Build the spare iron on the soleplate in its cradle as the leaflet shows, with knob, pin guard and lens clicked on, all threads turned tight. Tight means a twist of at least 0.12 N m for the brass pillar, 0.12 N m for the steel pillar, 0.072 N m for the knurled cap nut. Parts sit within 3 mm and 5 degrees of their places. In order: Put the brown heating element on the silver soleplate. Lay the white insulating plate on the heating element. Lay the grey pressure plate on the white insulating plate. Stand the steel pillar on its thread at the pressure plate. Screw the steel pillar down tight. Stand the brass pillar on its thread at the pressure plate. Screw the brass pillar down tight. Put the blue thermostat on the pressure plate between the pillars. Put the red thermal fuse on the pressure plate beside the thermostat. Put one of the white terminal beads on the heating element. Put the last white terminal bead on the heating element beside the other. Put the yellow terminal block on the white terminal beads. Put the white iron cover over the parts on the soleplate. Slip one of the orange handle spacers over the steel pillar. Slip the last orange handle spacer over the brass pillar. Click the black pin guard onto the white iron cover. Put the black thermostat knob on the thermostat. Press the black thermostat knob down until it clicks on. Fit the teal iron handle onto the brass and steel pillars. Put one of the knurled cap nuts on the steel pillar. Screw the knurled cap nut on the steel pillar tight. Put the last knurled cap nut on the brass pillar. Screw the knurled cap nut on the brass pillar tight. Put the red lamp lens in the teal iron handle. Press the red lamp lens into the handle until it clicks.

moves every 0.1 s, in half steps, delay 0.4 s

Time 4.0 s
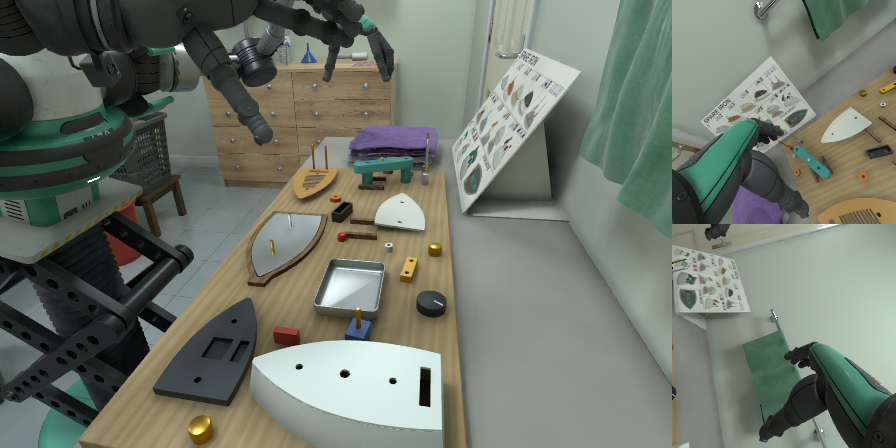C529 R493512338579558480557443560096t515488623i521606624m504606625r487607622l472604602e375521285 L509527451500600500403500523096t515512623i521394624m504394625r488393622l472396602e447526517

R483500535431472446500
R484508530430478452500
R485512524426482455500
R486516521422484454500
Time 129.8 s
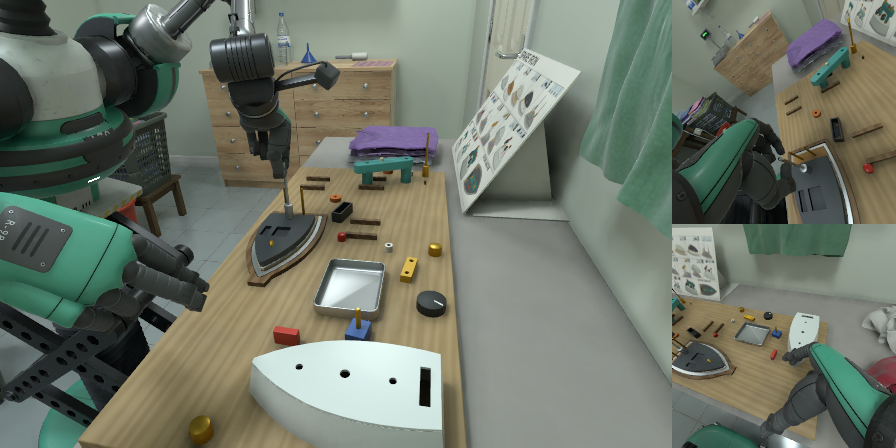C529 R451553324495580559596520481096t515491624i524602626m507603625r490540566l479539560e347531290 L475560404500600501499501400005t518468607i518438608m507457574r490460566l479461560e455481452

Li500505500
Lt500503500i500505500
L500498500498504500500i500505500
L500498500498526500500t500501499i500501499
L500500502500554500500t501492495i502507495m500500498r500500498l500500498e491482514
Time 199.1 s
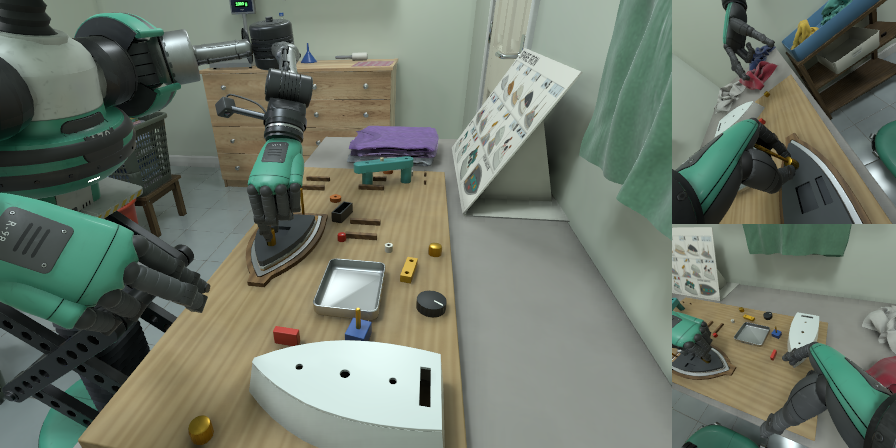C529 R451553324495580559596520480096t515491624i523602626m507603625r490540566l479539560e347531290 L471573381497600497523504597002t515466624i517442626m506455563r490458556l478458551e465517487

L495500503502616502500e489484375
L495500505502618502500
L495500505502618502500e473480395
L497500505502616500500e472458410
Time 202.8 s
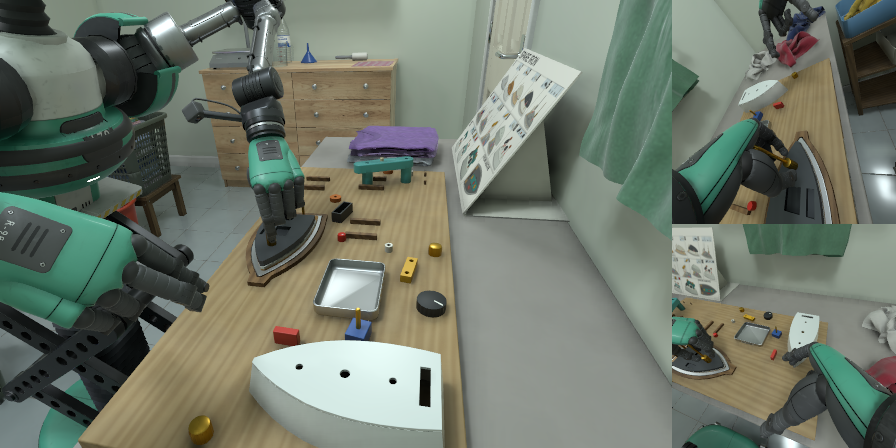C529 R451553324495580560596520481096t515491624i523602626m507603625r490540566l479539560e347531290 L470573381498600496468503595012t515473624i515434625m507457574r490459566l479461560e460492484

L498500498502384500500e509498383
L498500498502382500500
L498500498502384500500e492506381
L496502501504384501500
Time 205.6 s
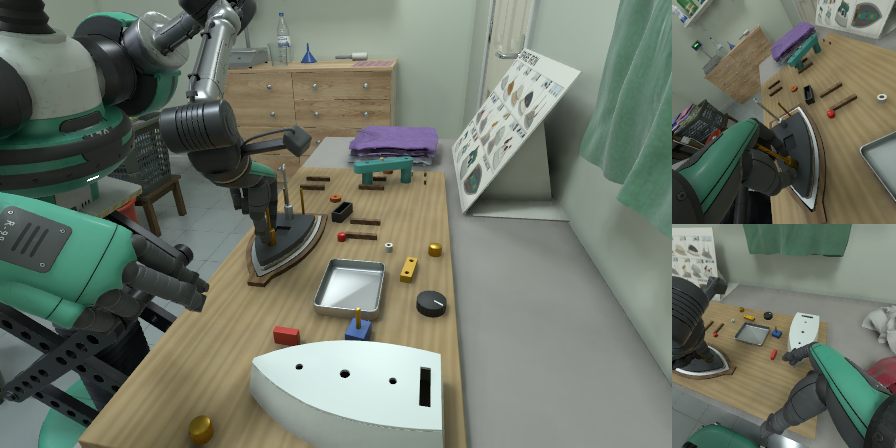C529 R451553324495580559596520481096t515491624i523602626m507603625r490540566l479539560e347531290 L470573381504600504488504401009t515470624i515436626m506456574r490459566l479461560e453494430

L498500502500552500500t500490497i501510497m500500499r500500499l500500499e523512530
Re500504500 L498502502500582500500t502481493i503519492m501500497r500500497l500500497e540532552
L500500502500604500500t502475489i504525488l501500497e545534572
L502498502498612498500m500500497r500500497
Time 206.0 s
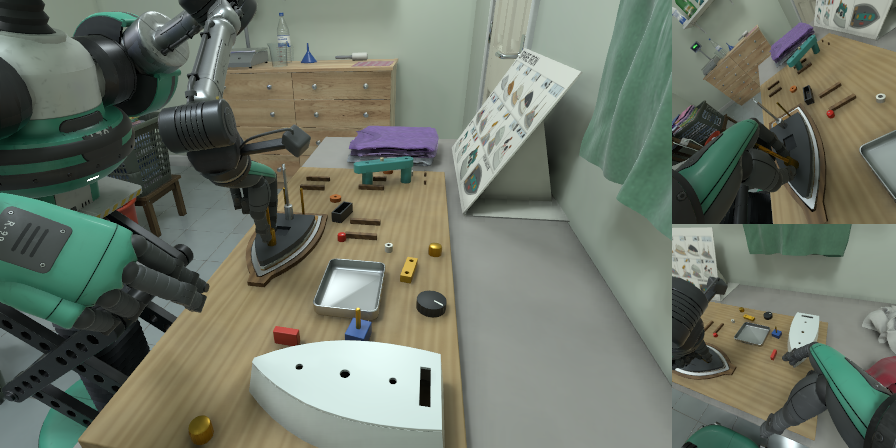C529 R451553324495580559596520481096t515491624i524602626m507603625r490540566l479539560e347531290 L470573381504600504485504401004t515467625i516440626m506456574r490459566l479461560e453494430

L502498500498614498500t502475490i504525489m500500497r500500497l501499497
L502498498500616498500m500500497
L502498498500616500500t504476490m500500497r500500497e507478597
L500498498500614500500m500500497r500500497l500500498
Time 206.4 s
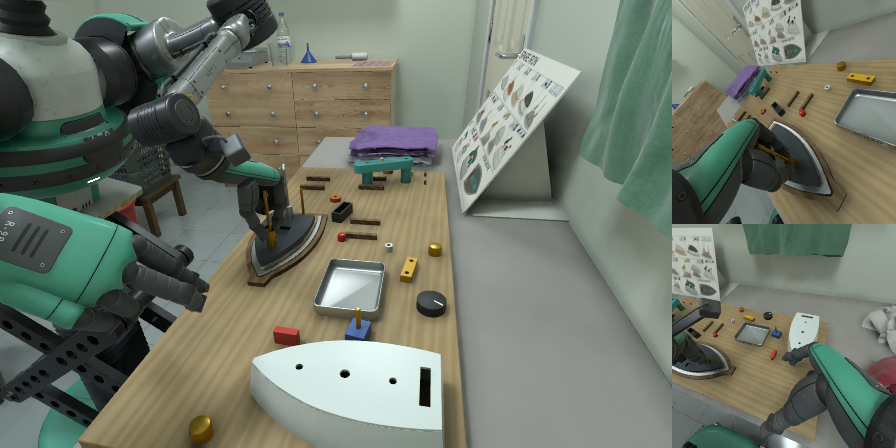C529 R451553324495580559596520480096t515491624i523602626m507603625r490540566l479539560e348532290 L470573382504600501428504431001t515464624i517441625m507456571r490460563l479461557e460499441

L500498498498614500500e496492612
Re502498500 L500496498498612500500t505477490m500500497r500499497l500500498
L497496497500610500500
L497496497500592500500
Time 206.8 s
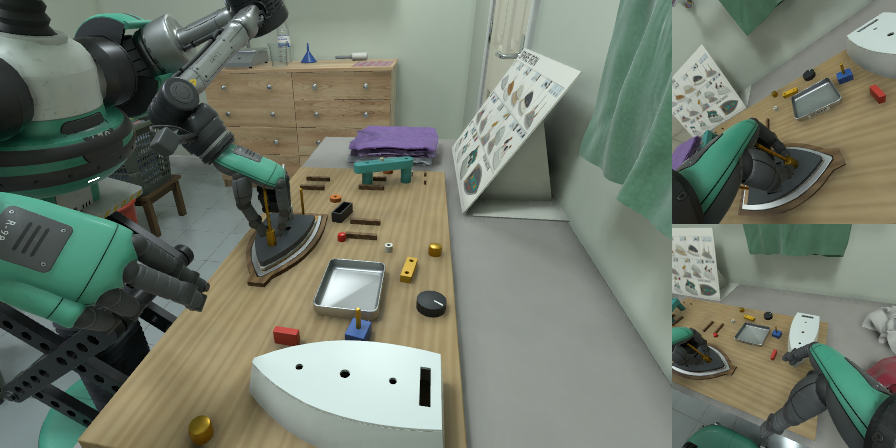C529 R451553324495580560596520481096t515491624i523602626m507603625r490540566l479539560e348532290 L470573382503600497400504509000t514464624i516441626m506456568r490460560l479460554e463495460

L495496497498572502500i504526488m500499498r499499499l500499499
L495496497498564502500
L495496497498562502500
L495496497498560502500t506477491m500500499r500499499l500499499e514560515
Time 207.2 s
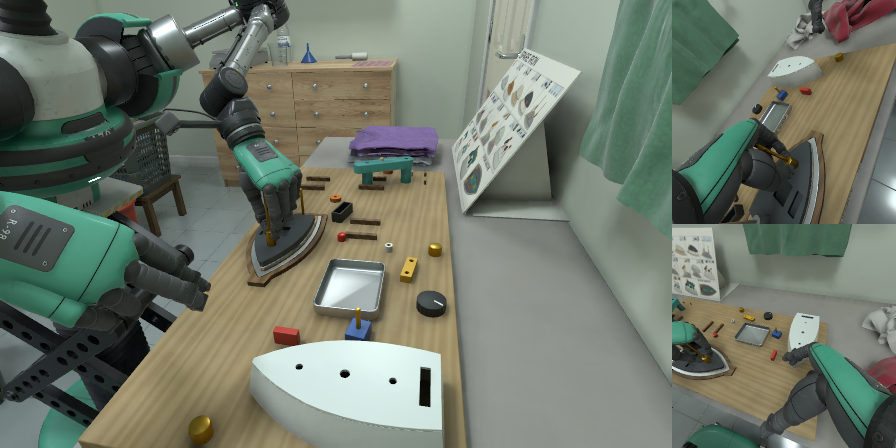C529 R451553324495580559596520481096t515491624i523602626m507603625r490540566l479539560e348531290 L470573381501600496438503579000t514464624i516441626m506456565r490459557l479460552e462494481

L493498497498562502500e520596516
L494498499500562502500e518606506
L494498499501572504500e516604482
L494498499503590503500
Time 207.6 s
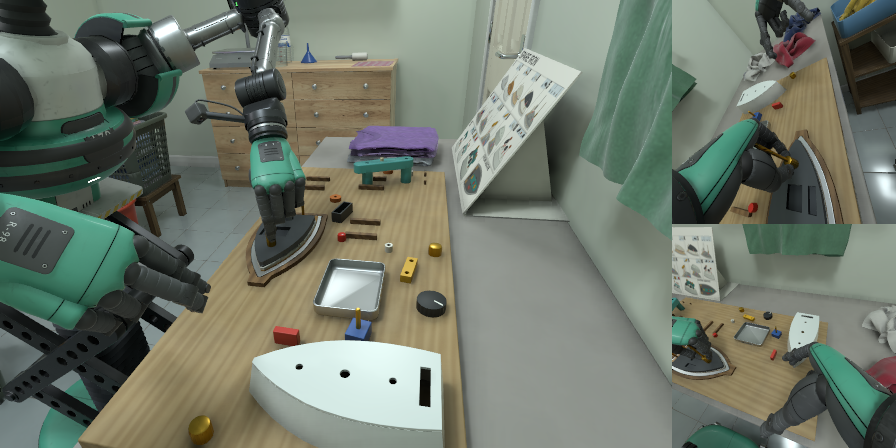C529 R451553324495580560596520481096t515491624i524602626m507603625r490540566l479539560e347531290 L471573381499600496481503598001t514464624i517441626m506455563r490458557l478459551e461496486

L494500499501606504500
L492500500501614504500
L492498500501616504500e509516383
L492500502503618503500e500494373
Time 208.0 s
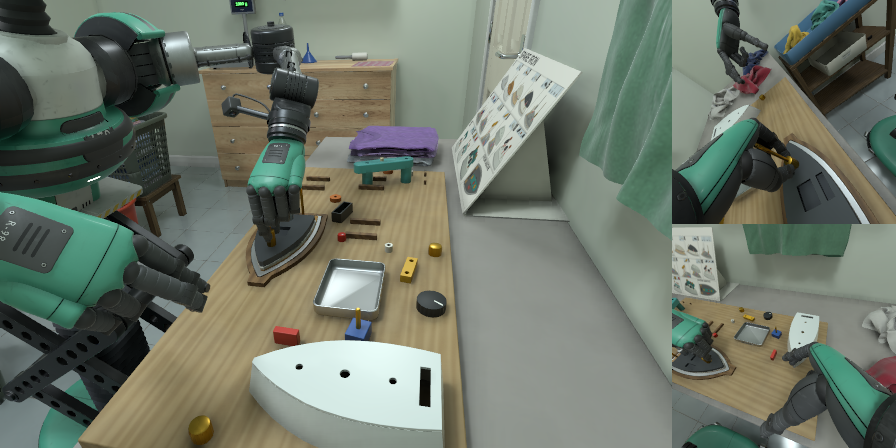C529 R451553324495580559596520480096t515491624i523602626m507603625r490540566l479539560e347531290 L471573381497600498531503595001t515464624i517441626m507455563r490457556l478458551e465516487

L493500504502618502500t506476490r500499500e490484375
L493500504502616502500e480484384
L495500503504616501500e471486396
L495500505504618499500e469464408
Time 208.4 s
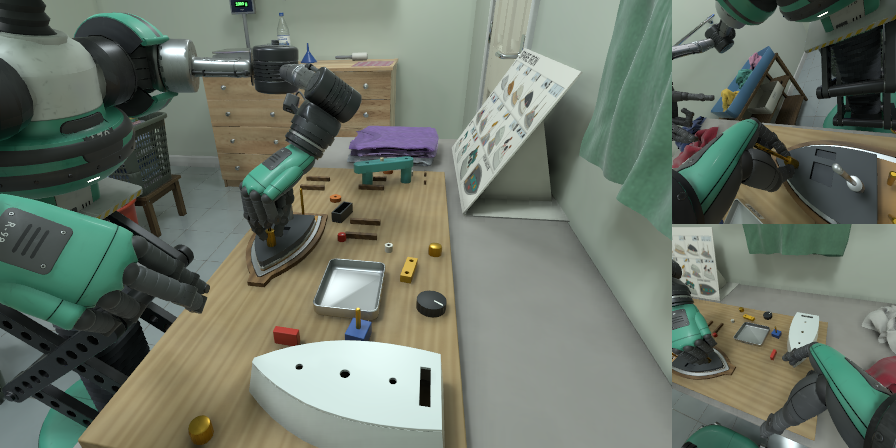C529 R451553324495580559596520480096t515491624i524602626m507603625r490540566l479539560e347531290 L471573380496600501591503541001t515464624i517441626m507455563r490457556l478458551e467525468

L495498505502618500500e469438427
L497498505502616500500e470430449
L499498504504598499500
L501498504504554499500
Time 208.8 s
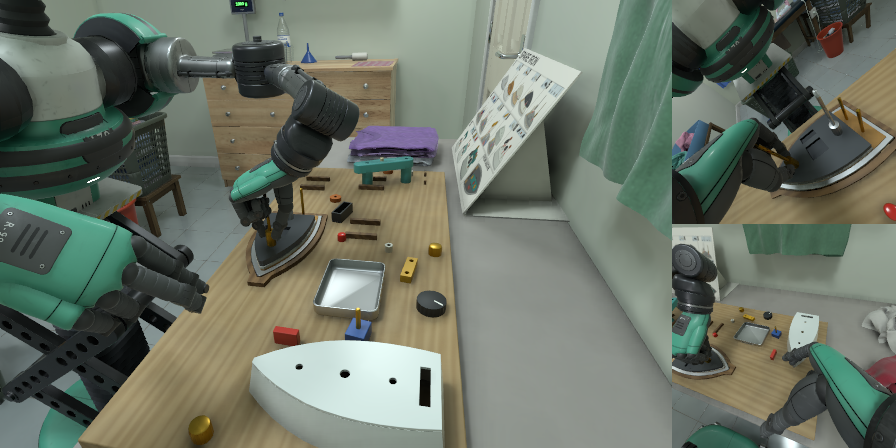C529 R451553324495580559596520480096t515491624i523602626m507603625r490540566l479539560e347531290 L470573380498600504591503458001t515464624i517441625m507455563r490457556l478458551e464522443

hold
hold
hold
Lt503485495i502515494
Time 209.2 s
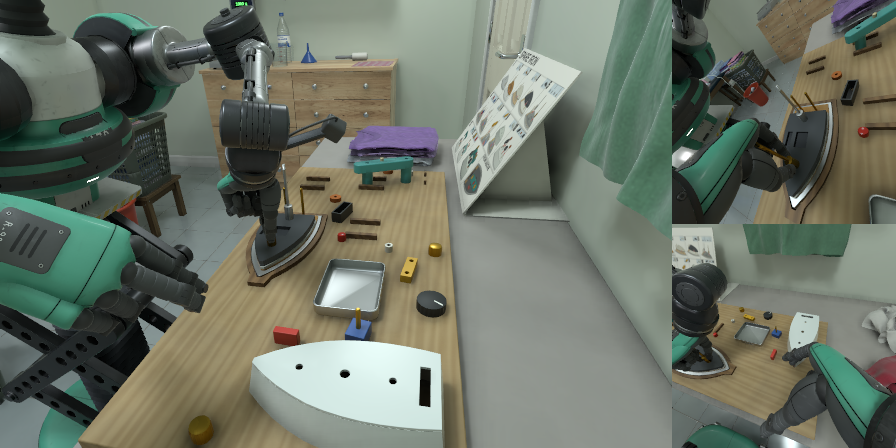C529 R451553324495580560596520481096t515491624i524602626m507603625r490540566l479539560e347531290 L469573381502600505537504407001t516465624i517442625m507455563r490457556l478458551e459510432

L503496503500494500500t500497499i500503499e500494498
L503498503500472500500t500501500i500499500
L502498502502446500500t500501500i500499500
L502500500502416500500t501501500i500498500e515542521
L502502500500394500500t502502500i500498500e526558543
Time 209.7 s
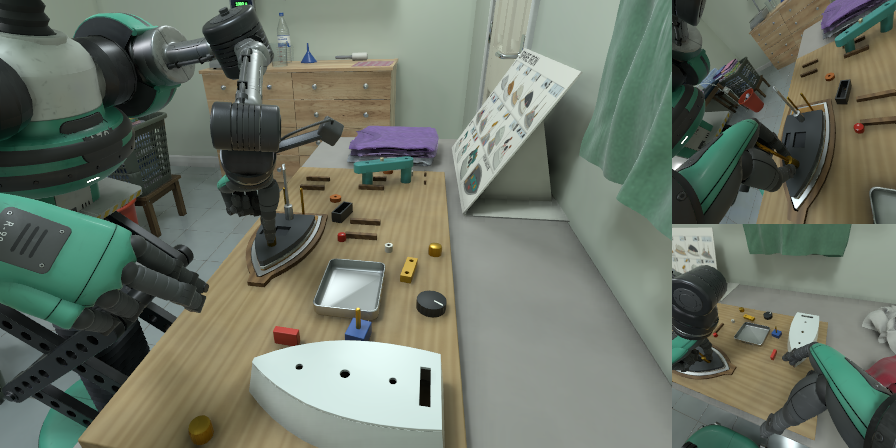C529 R451553324495580560596520481096t515491624i523602626m507603625r490540566l479539560e347531290 L469573381502600505534504406002t516465624i517441625m507455563r490457556l478458551e458510432

L502500502500384500500t501506500i499494500m500501503r500502502l500501502e529536567
L500498502500382502500m500501506r500502504l500501503
L498498500500382502500t499504500i499497500r500502507l501502506
L500498500500382502500t499501500m500500506l500500504e523508614
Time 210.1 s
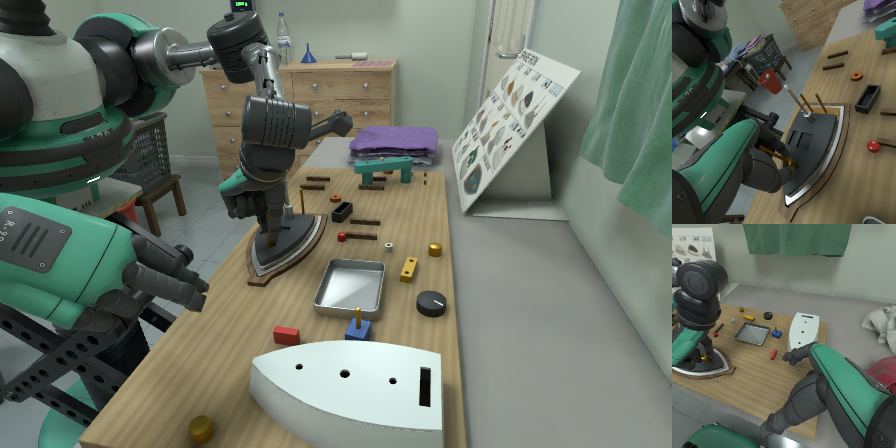C529 R451553324495580559596520481096t515491624i523602626m507603625r490540566l479539560e348531290 L470573381501600506558504419005t515467625i517439626m507455563r490457556l478458551e460513434

L500496500500382502500i499500500m500499504l500500502
L500496502500382500500m500499503r500500502l500500502e503488622
L498496502498384500500m500500502r500500502e493474614
L497496503498386500500m500500502r500500502
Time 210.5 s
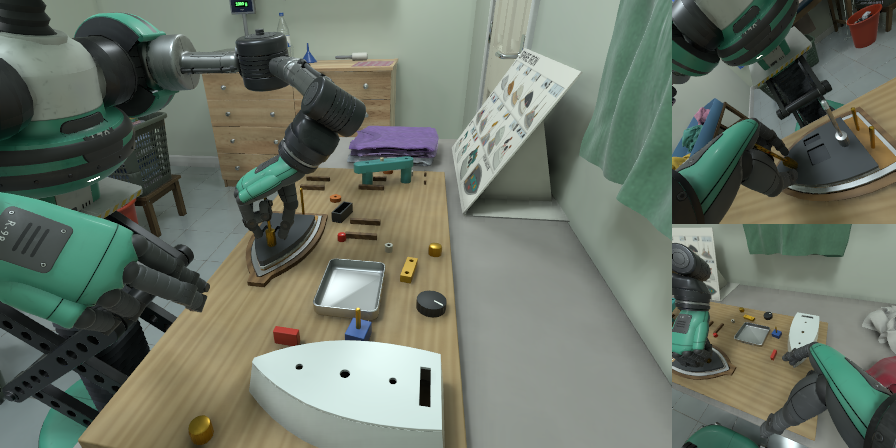C529 R451553324495580560596520481096t515491624i523602626m507603625r490540566l479539560e347531290 L470574381497600504600503500013t516473625i516434626m507456568r490459560l478460554e466519451

L496498501497398503500l500500502e481452578
L498496498496410501500m500500502r500501501
L498496498498420500500
Re500498500 L496496499498432500500l501501501e477414499
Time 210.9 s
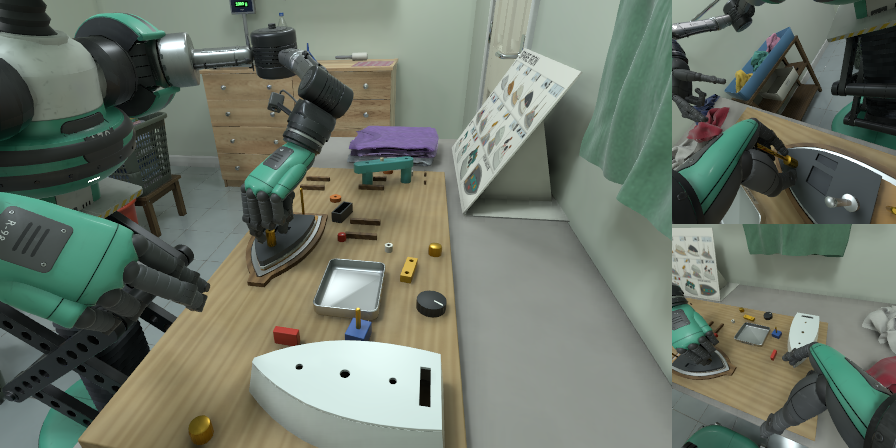C529 R451553324495580560596520481096t515491624i524602626m507603625r490540566l479539560e347531290 L471573381496600501566502575013t515473625i515434626m507455572r490459564l478460557e467516476

L496498501498440500500
L498500502500442500500e485448481
L498500500502440502500e501498496
L498500500502428500500e518548500
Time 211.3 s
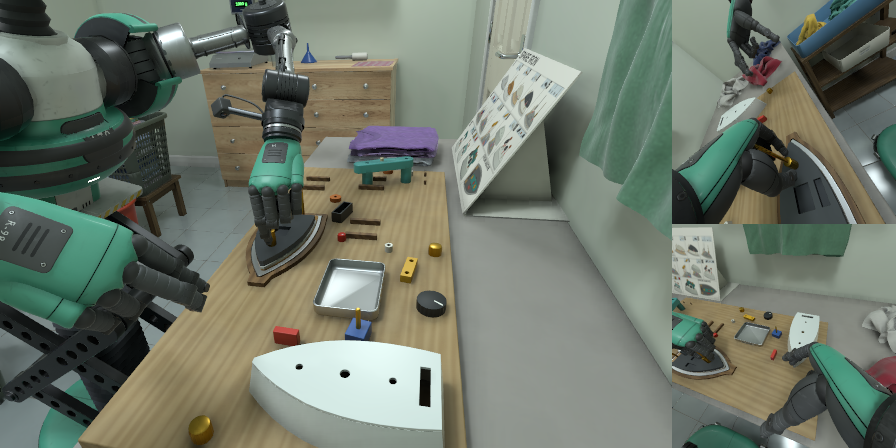C529 R451553324495580560596520481096t515491624i523602626m507603625r490540566l479539560e347531290 L471573381497600497503503600013t515473625i515434626m507456574r490460566l478460559e463503487

Re500500500 L500500500500414500500m499501500e526568488
L502498500498402498500
L500496500500392498500
L496502501502386500500e512504389
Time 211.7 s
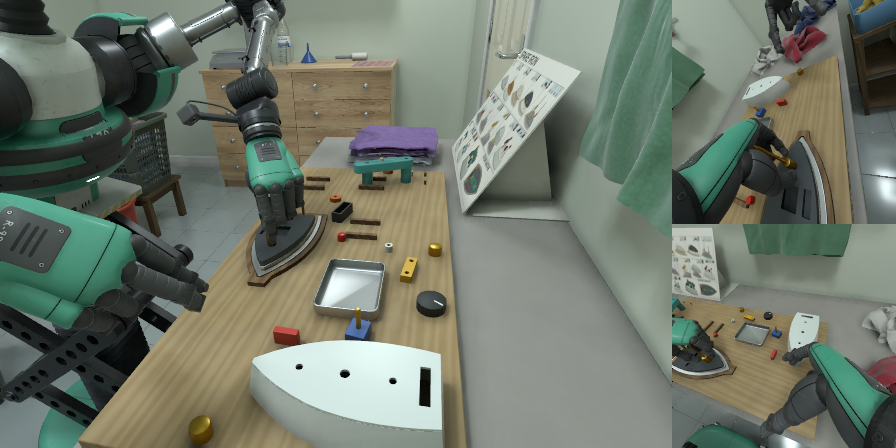C529 R451553324495580559596520481096t515491624i523602626m507603625r490540566l479539560e347531290 L470573381498600496460503592013t515473625i515434626m507456574r490460566l479461560e460493484

L500500498502384500500
L500500498502382500500e493500379
L498500500502382500500
L496498501504384499500e479506396
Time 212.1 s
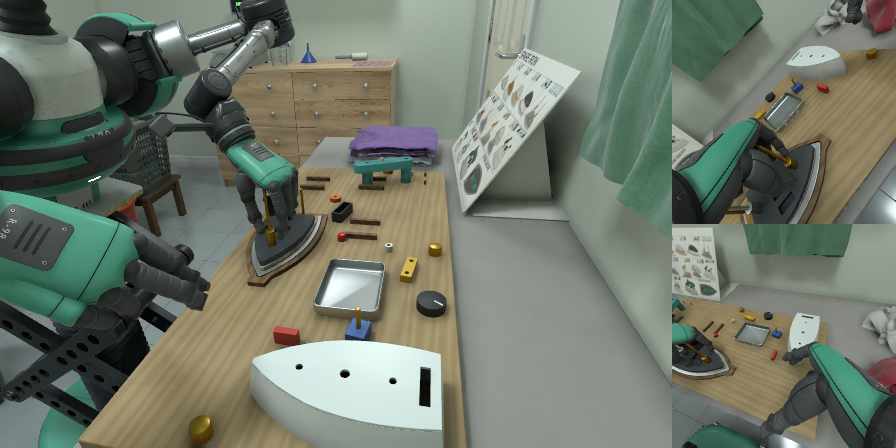C529 R451553324495580559596520481096t515491624i523602626m507603625r490540566l479539560e347531290 L470573382501600495411503545013t515473625i515434626m506457574r490460566l479461560e465502476

L496500499502384502500
L496498499502404502500e489542441
L496502499502440502500
L500500500502466500500e494510481
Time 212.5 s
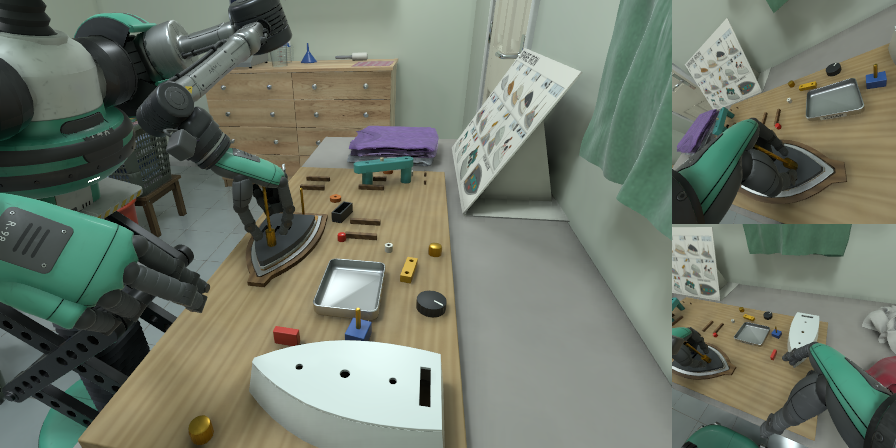C529 R451553324495580559596520481096t515491624i524602626m507603625r490540566l479539560e347531290 L470573381505600497408504461013t515473625i515434626m506457574r490460566l479461560e464503452

L500498500500476500500
L498500500500478500500e493492489
L498502500500478502500
L500500500500476502500e493492487
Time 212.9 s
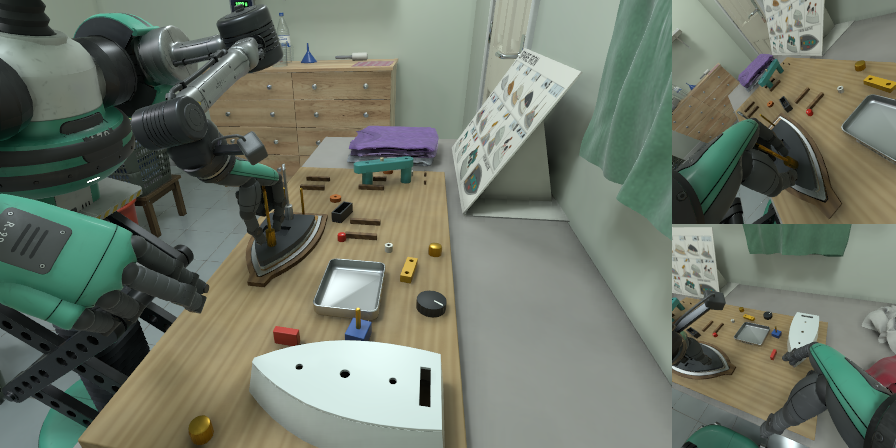C529 R451553324495580559596520480096t515491624i523602626m507603625r490540566l479539560e347531290 L470573381505600502452505412013t515473625i515434626m506457574r490460566l479461560e462509439

L493502497500480502500e473442471
Re502498500 L498498498500478500500e447396456
L502494500500476498500e455426465
L504496499500482498500
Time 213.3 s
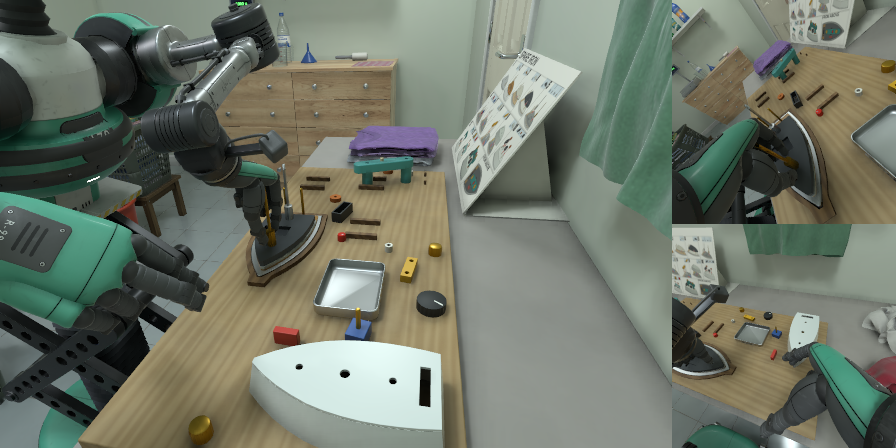C529 R451553324495580559596520481096t515491624i523602626m507603625r490540566l479539560e347531290 L470573381505600504469505405013t515473625i515434626m506457574r490460566l479461560e460509437

hold
hold
hold
L498498500t500497500i500504500e496492501
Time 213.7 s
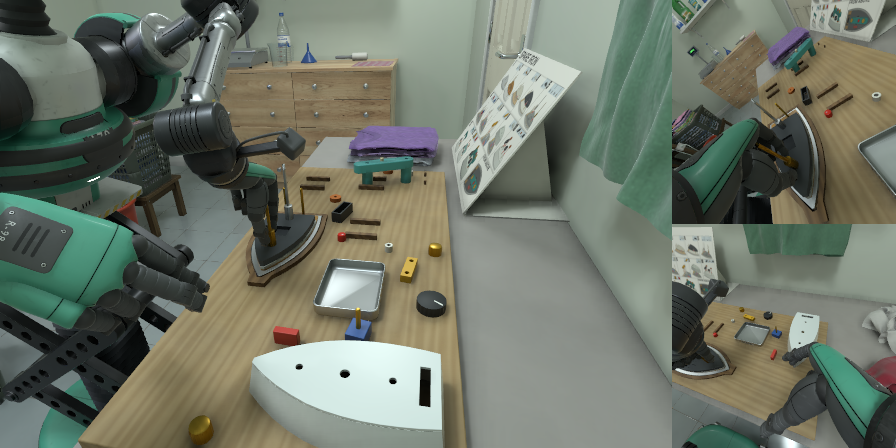C529 R451553324495580560596520481096t515491624i523602626m507603625r490540566l479539560e347530290 L470573381505600505485505401013t515473625i515434626m506457574r490460566l479461560e453495430

Re500506500 L498498502498500502500t500494500i501506500
Li501507500
Lt500495500i501507500
Lt500495500i500506500
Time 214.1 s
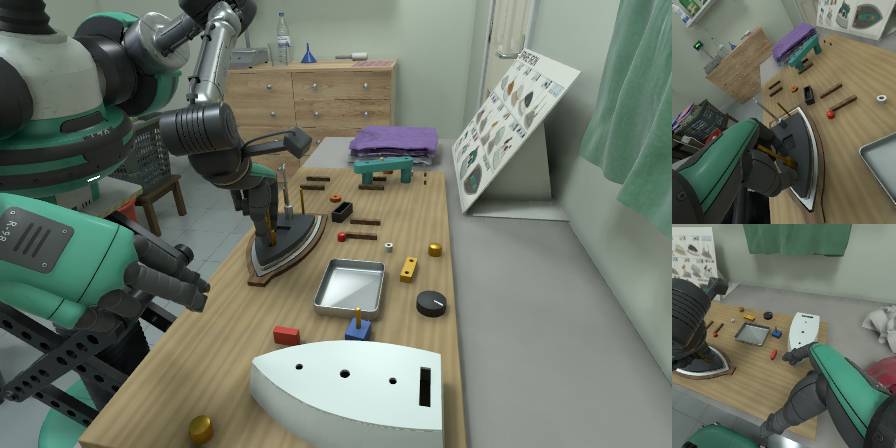C529 R451553324495580559596520481096t515491624i524602626m507603625r490540566l479539560e347530290 L470573381504600505489505401013t515473625i515434626m506457574r490460566l479461560e453495429

L498498500500504498500t500498499i500503499
L498500500500526500500t501489496i501512495m500500499r500499499l500500499e509502514
L500500502500552500500t502480492i504521491m501500497r500500497l500500497e523512530
Re500504500 L500500502500582500500t502475490i505526488l501500497e536526551
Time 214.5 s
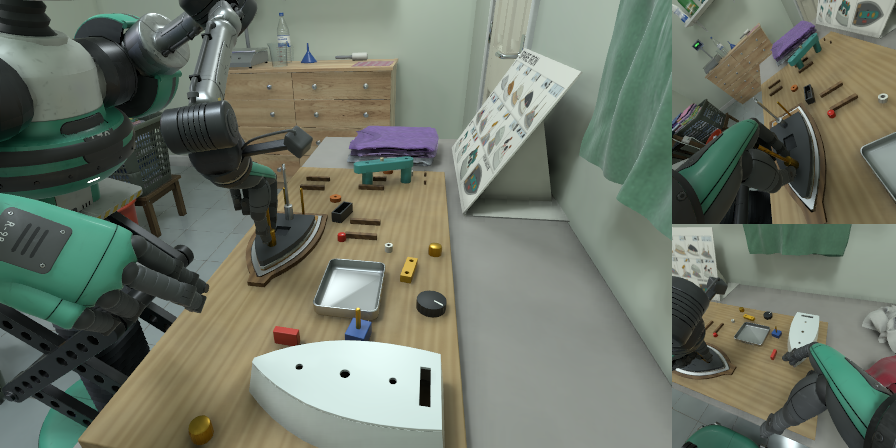C529 R451553324495580559596520480096t515491624i524602626m507603625r490540566l479539560e347531290 L470573381503600504488504401004t515468625i516440626m506457574r490460566l479461560e453495430

L500500502500602500500m500500497r500500497e544536568
L502498500498610498500t504476491i503526488m500500497r500500497l501499497
L500498500498612498500m500500497
L500498500500612498500t505476490m500500497r500500497
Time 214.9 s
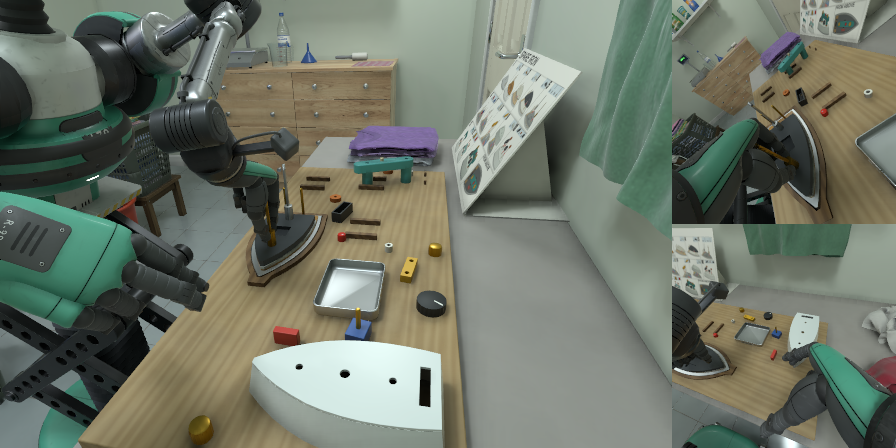C529 R451553324495580560596520481096t515491624i524602626m507603625r490540566l479539560e347530290 L470573382504600503469504405002t515466624i516442626m506457573r490460565l479461559e455495433

L500498498500612500500m500500497r500500497l500500498e510478598
L500498498500612500500
L500498498500612500500m500500497r500499497l500500498e500496609
L500498498498612500500e493502604
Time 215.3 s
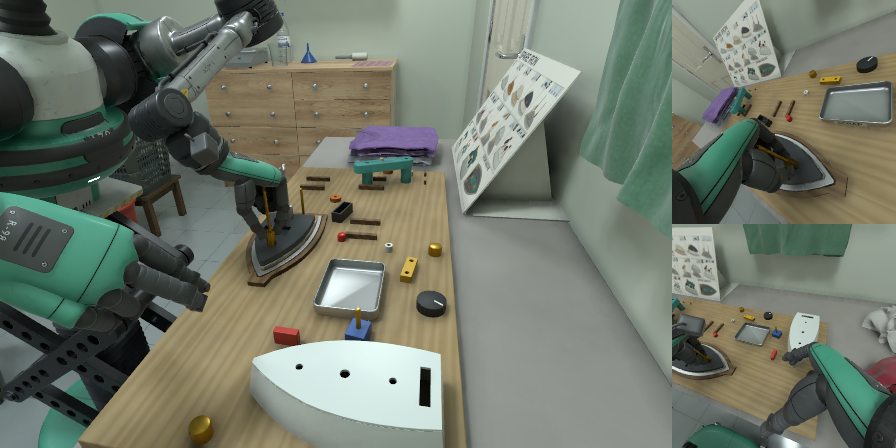C529 R451553324495580559596520481096t515491624i524602626m507603625r490540566l479539560e347531290 L470573382505600499411504455001t514465624i516442626m506457569r490460561l479460555e462497449

L497496497498610502500
L497496497498594500500m500499498r499499499l500499499e487500562
L497498497498576500500
L495498497498566502500
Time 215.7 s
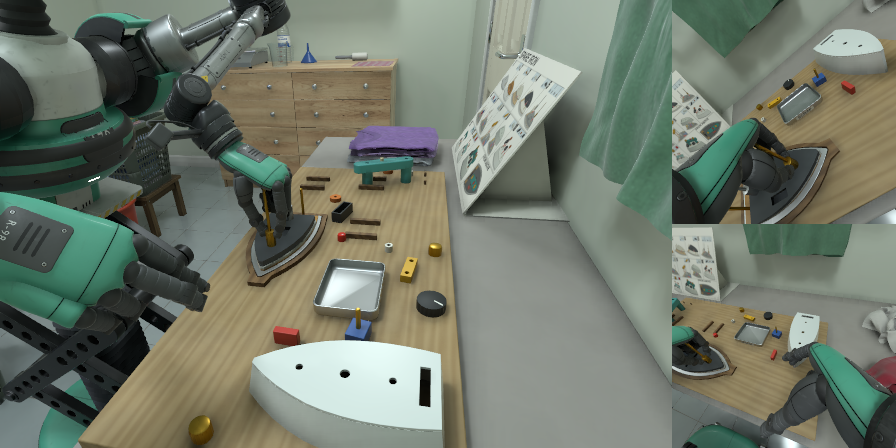C529 R451553324495580559596520481096t515491624i524602626m507603625r490540566l479539560e347531290 L470573382502600496407504536001t514465624i516442626m506456566r491460558l479460553e463494470

L497496497500562502500m500499499r500498499l500499499
L497498497500562500500e512548516
L495498497498562500500e518584518
L496498499498562502500e518600508
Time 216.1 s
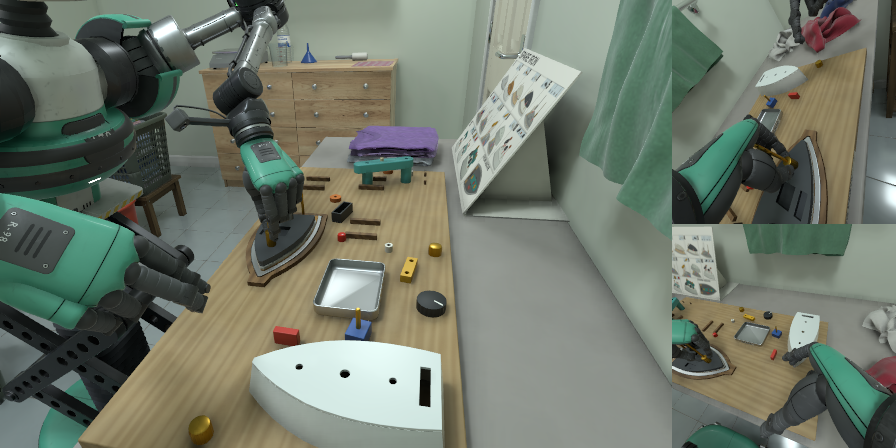C529 R451553324495580559596521480096t515491624i523602626m507603625r490540566l479539560e348532290 L470574381499600496452503588001t514464624i516441626m507455564r490459557l479459552e461495484

L496498499500574502500e519612483
L496500499500592502500
L496500501500604502500
L496500501500610502500
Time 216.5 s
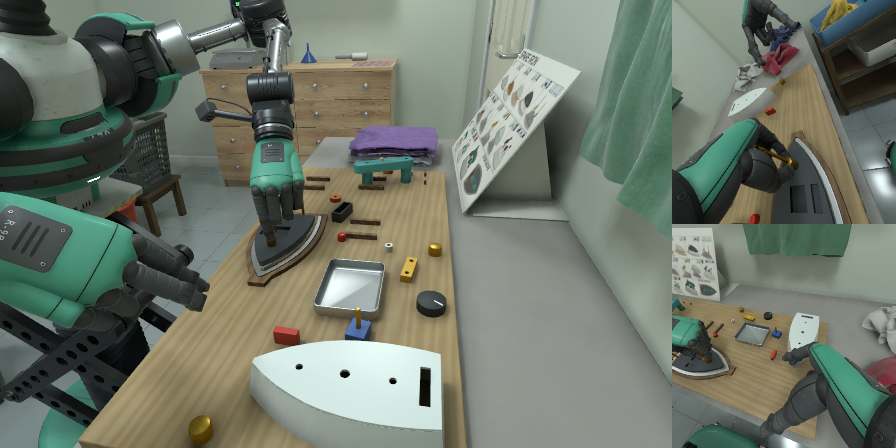C529 R451553324495580559596520481096t515491624i523602626m507603625r490540566l479539560e347531290 L470573381498600496496504600002t514465624i516442626m507455563r490457556l478458551e463504488

L494498501500584502500
L496498501500540502500
Lt506476490i505525488
L497498503
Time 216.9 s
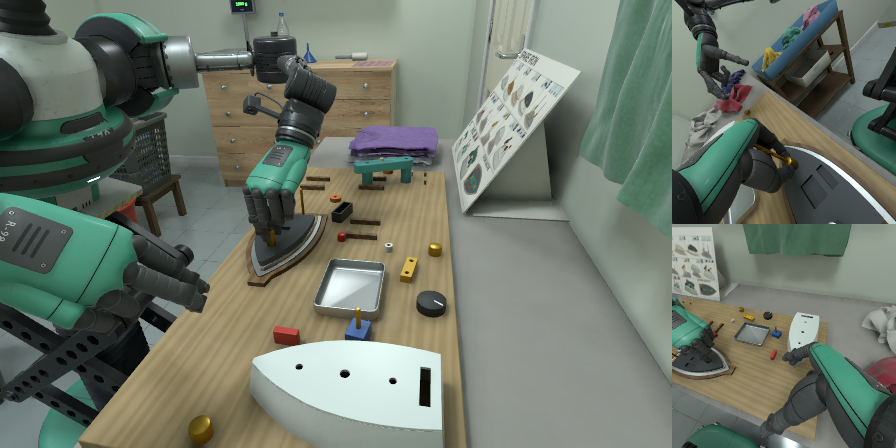C529 R451553324495580559596520480096t515491624i524602626m507603625r490540566l479539560e347531290 L470573381495600499556503583002t514465624i516442626m507454563r490457556l478458551e466522480

hold
L497498503500504498500t508466484i507533482
L497498503500512498500t508464482i508535480
L497498503502520500500t508463481i508536479
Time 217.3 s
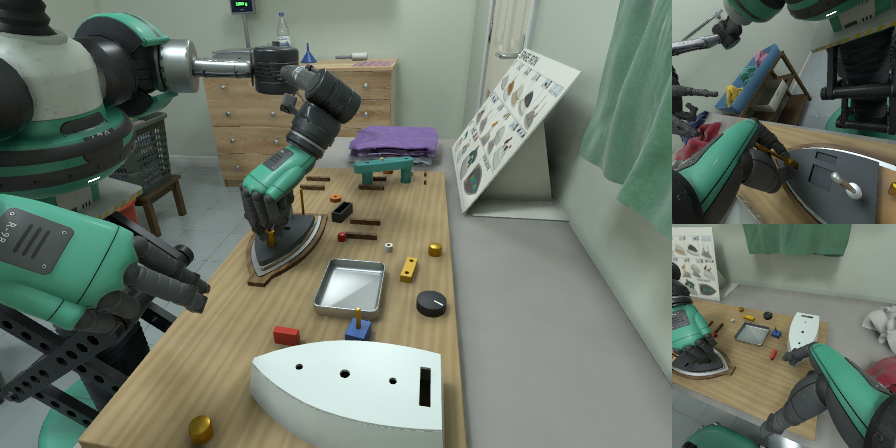C529 R451553324495580559596520481096t515491624i523602626m507603625r490540566l479539560e347531290 L470573380494600501583505556002t514465624i516442626m507455563r490457556l478458551e467525469

L495498503502528500500
L495500503500532500500
L495500505500532500500e499492469
L495498505502532500500
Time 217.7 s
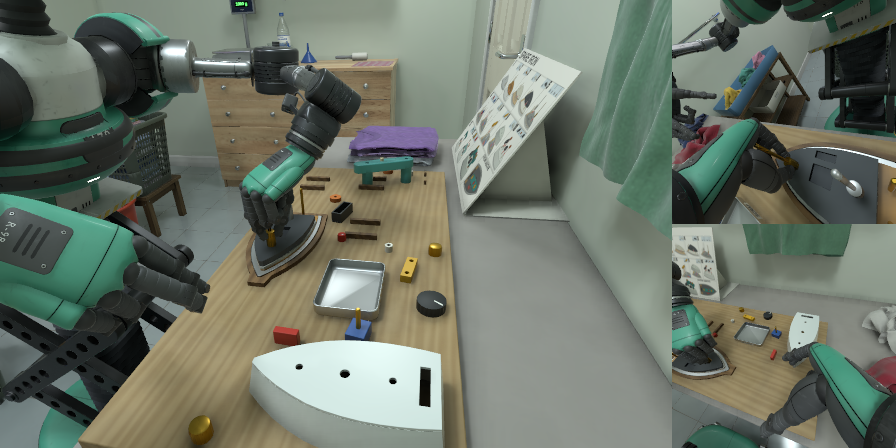C529 R451553324495580560596520481096t515491624i523602626m507603625r490540566l479539560e347531290 L470573380494600500585505552002t514465624i516443625m507455563r490457556l478458551e467525468

L497500505502534498500
L497500505502534498500
L497500505502532498500
L497500507502532500500
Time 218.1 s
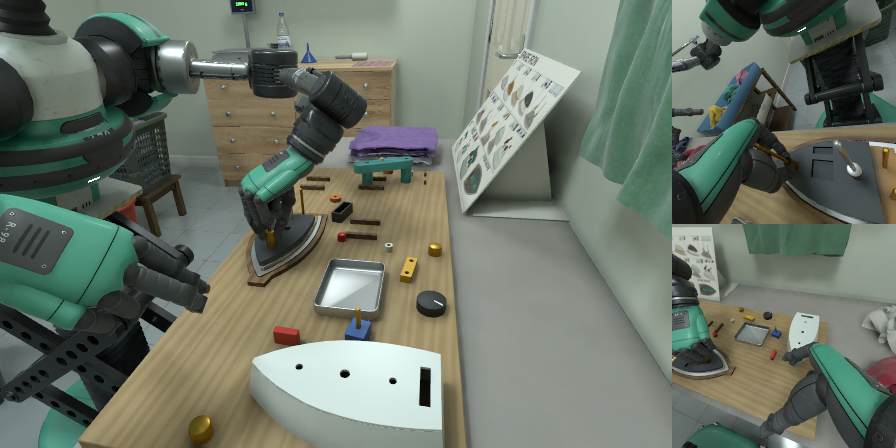C529 R451553324495580560596520481096t515491624i523602626m507603625r490540566l479539560e347531290 L470573380494600501595505532002t514465624i516443625m507455563r490457556l478458551e467525461

L497500507502534500500
L497500507502534498500
L497500507502532498500
L498500509502532498500e494488475
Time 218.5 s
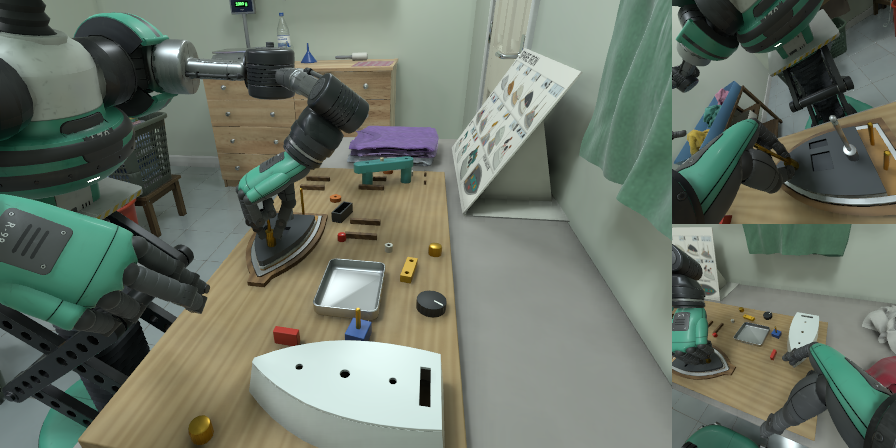C529 R451553324495580560596520481096t515491624i523602626m507603625r490540566l479539560e347531290 L470573380495600503600505508002t514465624i516443625m507455563r490457556l478458551e466525454

L498500509502534498500e494482475
L498500509502534498500e495478477
L500500508502532500500e493480477
L500500510502532500500
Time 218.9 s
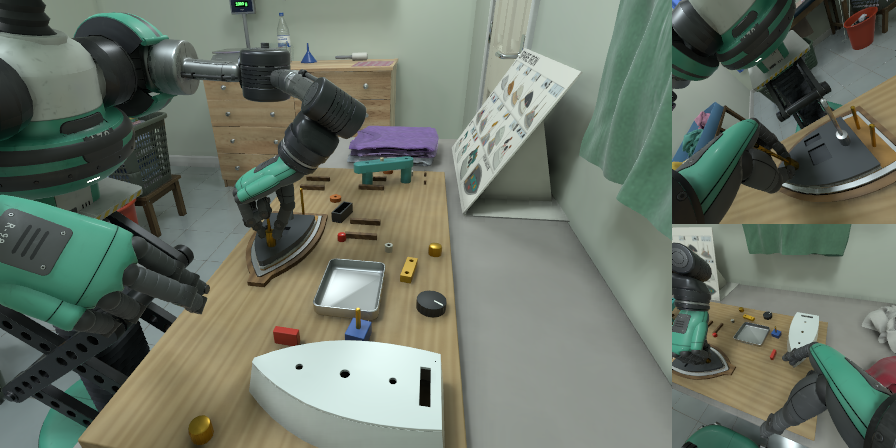C529 R451553324495580560596520481096t515491624i523602626m507603625r490540566l479539560e347531290 L470573380496600503599505483002t515466624i516443625m507455563r490457556l478458551e465525447

L500500510502534498500
L500500510502534498500e494486483
L500500510502532498500e495476485
L503500512503524497500e495478489
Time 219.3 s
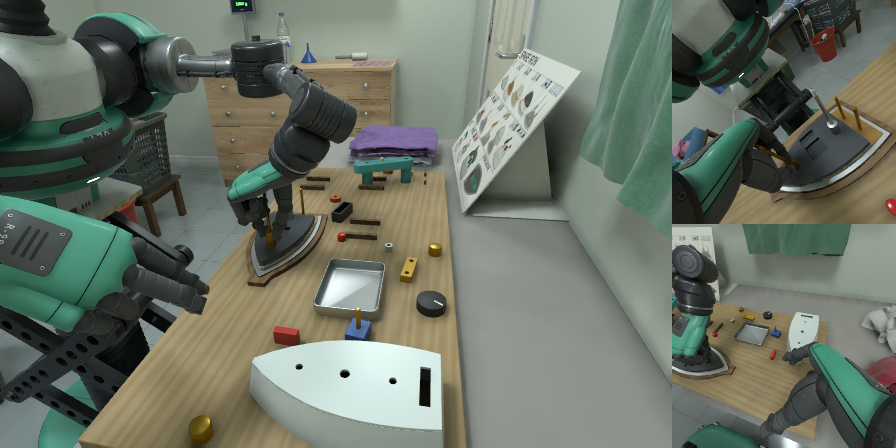C529 R451553324495580560596520481096t515491624i523602626m507603625r490540566l479539560e347531290 L470573381497600504593504462002t517466624i516444625m507455563r490457556l478458551e463521442

Lt501461480
hold
L505500511502500498500
Lt500462481
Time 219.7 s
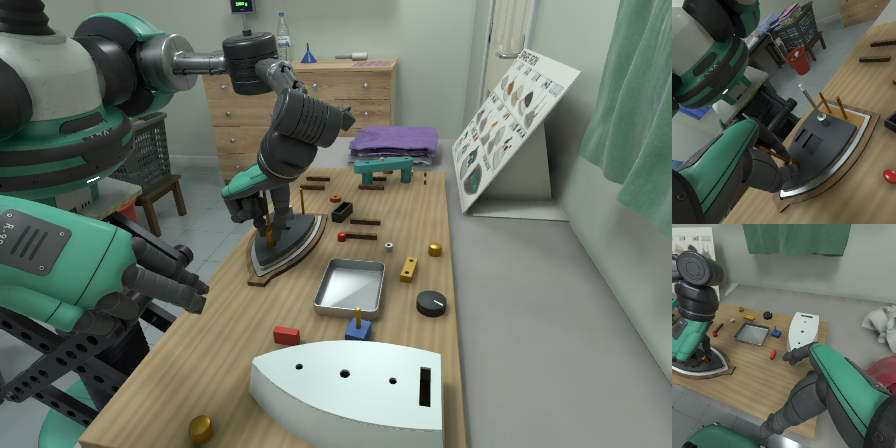C529 R451553324495580560596520481096t515491624i523602626m507603625r490540566l479539560e347531290 L469573381498600504579505439002t520467624i516444625m507455563r490457556l478458551e462518437

hold
Lt499463482i507533481
Lt499481494i503517493
L505498511t501500500i500499500
Lt501501500
Lt501501500i500498500
Lt501500499i500498500
